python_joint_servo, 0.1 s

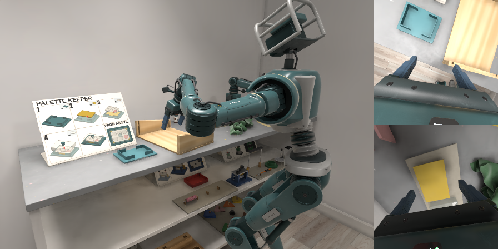R joints 47 68 -32 74 70 -103 -68, 444 -550 80, -2 0 -100, -90 44 1, 108. L joints 76 67 -63 124 76 -86 43, 449 257 166, 41 -9 -91, -21 -98 0, 90. Torso joints 329. Base. Camera -103 1093 447, 48 -83 -27, -87 -50 0
right.servo_j([0.823, 1.184, -0.552, 1.298, 1.224, -1.804, -1.180])
right.gripper.move(0.108)
left.servo_j([1.324, 1.165, -1.105, 2.167, 1.326, -1.503, 0.742])
left.gripper.move(0.090)
torso.move(0.329)
base.move(0.000, 0.000, 0.000)

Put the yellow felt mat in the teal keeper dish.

right.servo_j([0.814, 1.185, -0.553, 1.294, 1.221, -1.790, -1.185])
